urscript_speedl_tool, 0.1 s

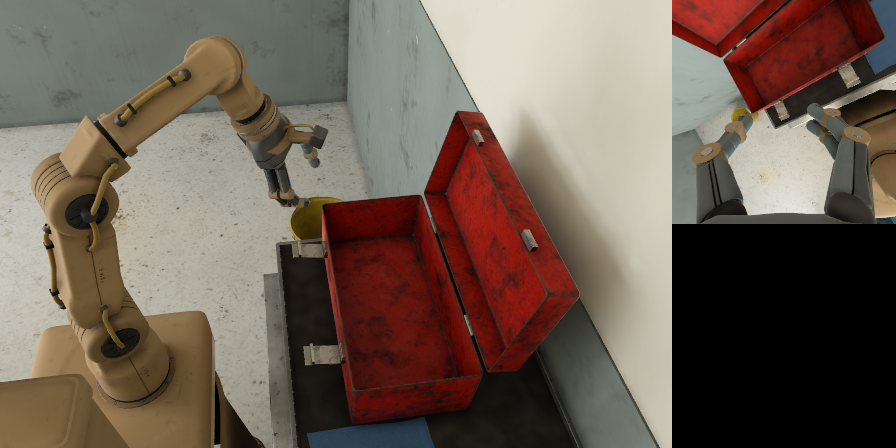R -44 538 577, 40 91 11, -30 25 -92, 56, tips 0 -40 122, 10 30 123, -10 30 123. Camera 886, 0 74 68, 100 0 0

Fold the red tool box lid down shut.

speedl(in_tool([0.103, -0.087, 0.085, 0.21, 0.60, -1.41]), a=5)
rq_move(150)
set_thumb([0.000, 0.022, 0.001])
set_index([0.000, -0.033, 0.001])
set_middle([0.000, -0.033, 0.001])
